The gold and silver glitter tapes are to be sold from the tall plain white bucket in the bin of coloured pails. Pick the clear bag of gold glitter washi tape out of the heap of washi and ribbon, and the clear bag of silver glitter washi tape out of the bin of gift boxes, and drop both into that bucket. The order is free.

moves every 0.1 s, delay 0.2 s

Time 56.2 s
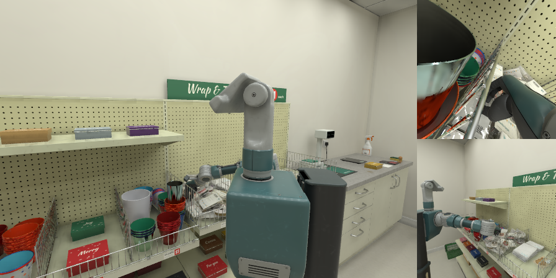C508 R473623529484599506446486583010t515534624i524560625m506559625r490540566l479539560e575561490

R504500502
hold
hold
hold
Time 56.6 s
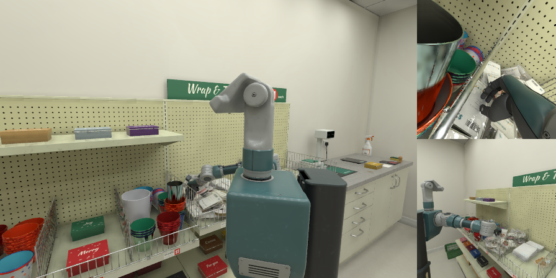C508 R475623531484599506446486583010t515534624i524560625m506559625r490540566l479539560e577561490

hold
hold
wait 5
R502491499
R504482500500501501500t500497500i500502500m500504499
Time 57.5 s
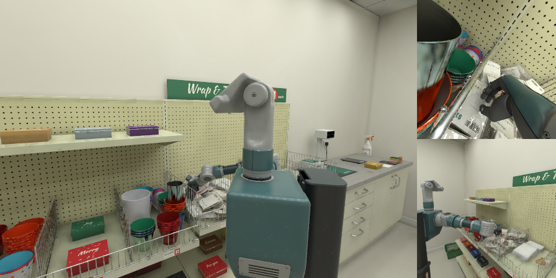C508 R475623531484599506446486583010t515534624i524560625m506559625r490540566l479539560e577561490

R504478502499505501500t500496500i500503500m500504500
R503481503499509500500t500497500i500502500m500502500
R500485505498514499500t500495500i500505500m500504500
R499488506498517500500t500497500i500503500m500502500
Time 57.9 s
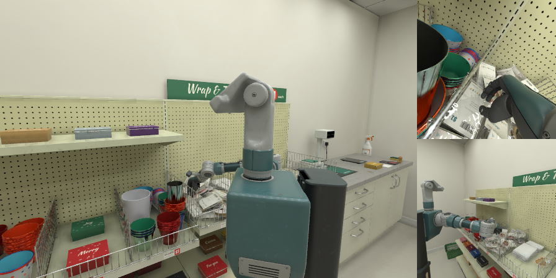C508 R476617532483598506450486585016t515532624i524562625m506563625r490540566l479539560e578561489

R499489506497519500500t500493500i500507500m500507500
R500489506497519500500t500498500i500502500m500502500
R500489506497519499500t500493500i500507500m500507500
R500490507497520499500t500498500i500502500m500502500
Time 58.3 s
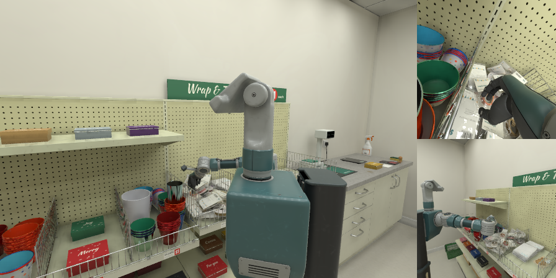C508 R476612535485599506472490595026t515526624i524567625m506567625r490540566l479539560e574560491

R500491507498520499500t500493500i500507500m500507500
R500492508498519500500t500498500i500501500m500502500
R501493509497519500500t501493500i500506500m500507500
R502494510497519500500t501498500i500501500m500502500
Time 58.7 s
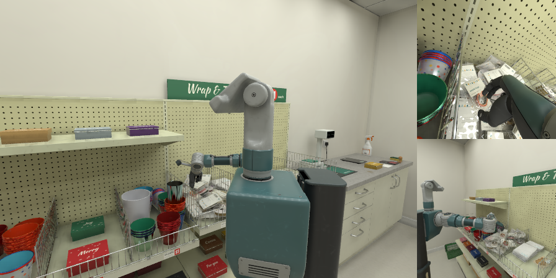C508 R476609538487599506499494600036t514521624i524573625m506573625r490540566l479539560e566558494

R501495510497519499500t500493500i500507500m500507500
R501496510498519499500t500498500i500502500m500501500
R501497511497520499500t500493500i500507500m500506500
R502497510498519500500t500490500i500510500m500510500
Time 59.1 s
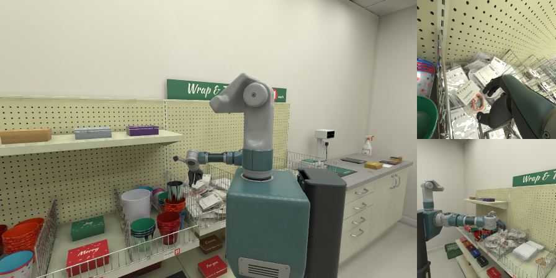C508 R476607543489599505526498597046t515516624i524577625m507578625r490540566l479539560e559556496

R502498506499512500500t500486500i500514500m500514500
hold
hold
hold
